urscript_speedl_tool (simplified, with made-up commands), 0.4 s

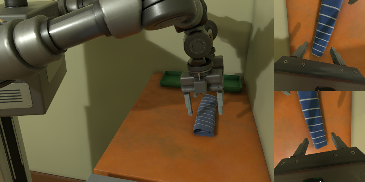R 195 371 702, 18 98 -1, 94 -18 -30, 76. L 235 371 831, 15 98 -10, -94 17 29, 76. Base. Camera 1283, -1 40 92, 100 2 0

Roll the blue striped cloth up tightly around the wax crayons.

right: speedl(in_tool([-0.008, -0.005, 0.049, 0.00, 0.00, 0.02]), a=5)
right: rq_move(78)
left: speedl(in_tool([0.003, 0.002, 0.050, 0.00, 0.00, 0.02]), a=5)
left: rq_move(79)
set_base([0.000, 0.000, 0.000])
